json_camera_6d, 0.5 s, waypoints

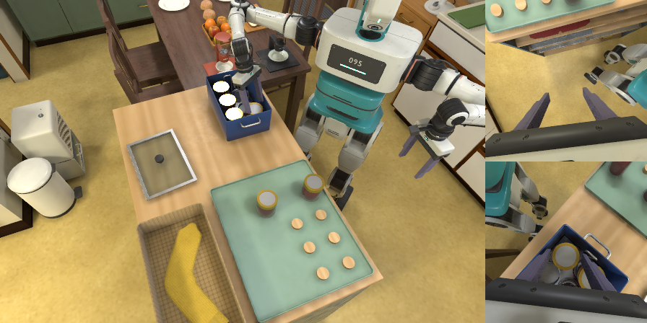R 50 -243 1324, 23 70 68, -60 65 -46, 78. L 585 9 1082, 0 57 82, -29 -79 54, 84. Base. Camera 1068, 0 -57 -82
{"right": {"position": [0.050, -0.243, 1.324], "rotation": [0.766, 0.304, -0.567, -0.601, 0.651, -0.464], "gripper": 0.078}, "left": {"position": [0.585, 0.009, 1.082], "rotation": [-0.957, 0.236, -0.168, -0.289, -0.788, 0.544], "gripper": 0.084}, "base": [0.000, 0.000, 0.000]}

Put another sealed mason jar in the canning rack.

{"right": {"position": [0.056, -0.205, 1.253], "rotation": [0.663, 0.376, -0.648, -0.717, 0.569, -0.403], "gripper": 0.078}, "left": {"position": [0.584, 0.009, 1.082], "rotation": [-0.957, 0.236, -0.168, -0.289, -0.788, 0.544], "gripper": 0.084}, "base": [0.000, 0.000, 0.000]}
